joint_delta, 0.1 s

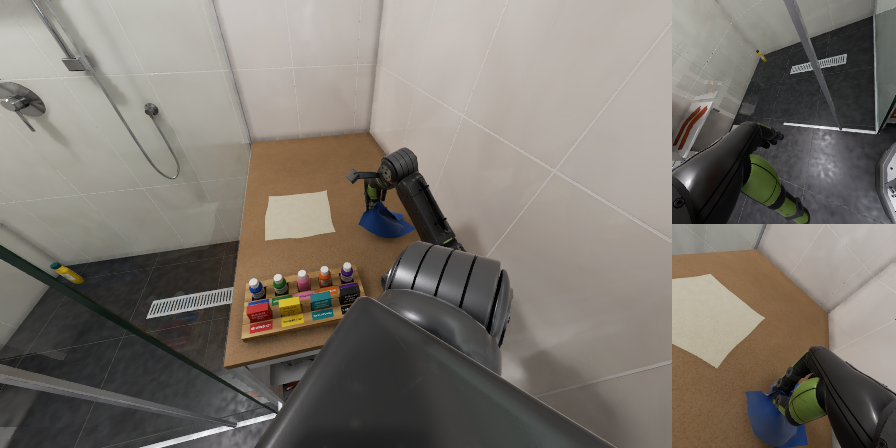R joints -16 40 52 119 33 -96 21, 293 -578 957, 0 -1 -100, 71 -70 0, 0, tips 16 35 123, 22 46 124, 7 45 124, -13 47 122, -27 49 109. L joints -30 42 -3 121 22 -58 26, 280 320 724, -17 1 -99, -99 0 17, 96, tips 15 12 123, 21 -106 124, 4 -106 125, -13 -107 122, -28 -104 102. Torso joints 444. Base. Head -55 45. Camera 66 -67 1415, 41 -58 -71, -82 -57 0

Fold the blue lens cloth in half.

R497498507510504490501500t503529487i496483492m498493496r500500500l500500500 B500500500
